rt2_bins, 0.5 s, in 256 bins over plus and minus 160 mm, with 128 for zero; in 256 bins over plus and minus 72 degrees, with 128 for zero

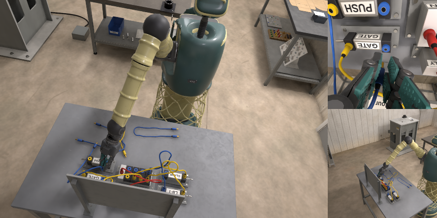R 813 -443 151, 47 -20 -86, 39 92 0, 13. Base. Camera 1301 -244 1299, -61 5 -79, -6 99 11

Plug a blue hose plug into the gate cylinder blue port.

0 138 127 118 126 124 133 240 128 128 128
